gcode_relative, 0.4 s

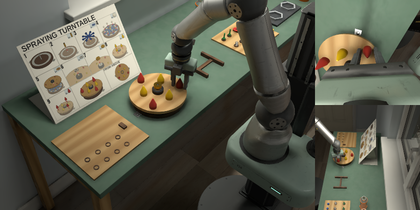R 37 -382 59, 0 0 -100, -35 94 0, 38. Camera 882 282 978, -53 -49 -69, -68 73 1

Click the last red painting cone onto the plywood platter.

G91 G1 X-0.2 Y0.0 Z15.5
